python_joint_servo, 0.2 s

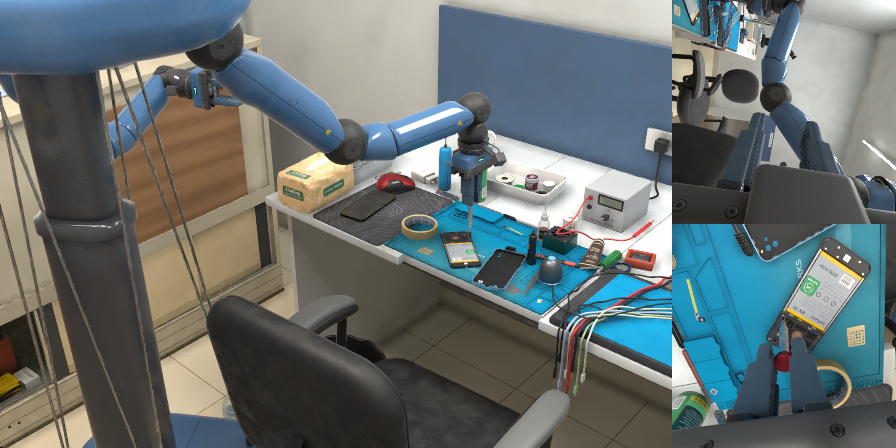R joints 55 38 60 0 -98 -110, 409 -686 875, 0 -1 -100, -81 58 0, 16. L joints -14 22 87 92 -96 19, 473 -112 1097, -35 -94 -1, -1 0 100, 35. Torso joints 686. Base. Camera -1325 -737 1774, 85 19 -49, 19 -98 -4
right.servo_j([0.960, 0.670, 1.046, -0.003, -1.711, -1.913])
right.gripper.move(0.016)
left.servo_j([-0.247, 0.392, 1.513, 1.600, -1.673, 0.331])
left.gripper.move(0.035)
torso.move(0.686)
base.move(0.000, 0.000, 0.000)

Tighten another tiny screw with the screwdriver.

right.servo_j([0.961, 0.677, 1.020, 0.003, -1.696, -1.451])
right.gripper.move(0.000)
left.servo_j([-0.249, 0.395, 1.509, 1.598, -1.671, 0.331])
